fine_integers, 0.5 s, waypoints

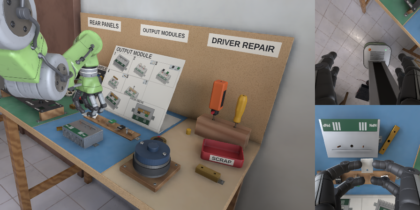R 465 -224 864, 1 0 -100, 59 80 0, 18, tips 18 -17 130, 18 17 131, -18 13 129, -18 -13 129. L 350 167 1024, 0 0 -100, 0 -100 0, 126, tips 18 74 147, 18 -74 147, -18 -74 147, -18 74 147. Base. Camera -291 -418 1227, 92 -7 -38, -4 -100 9
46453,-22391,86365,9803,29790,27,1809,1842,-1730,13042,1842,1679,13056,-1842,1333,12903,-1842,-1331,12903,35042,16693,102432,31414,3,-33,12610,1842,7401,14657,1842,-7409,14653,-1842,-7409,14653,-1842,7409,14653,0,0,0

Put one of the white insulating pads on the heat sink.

42324,-20286,85852,9822,29868,30,312,1842,-1336,12945,1842,1076,12857,-1842,1112,12859,-1842,-1110,12859,35081,16692,102423,31413,2,-10,12610,1842,7401,14657,1842,-7409,14653,-1842,-7409,14653,-1842,7409,14653,-20,3,-2
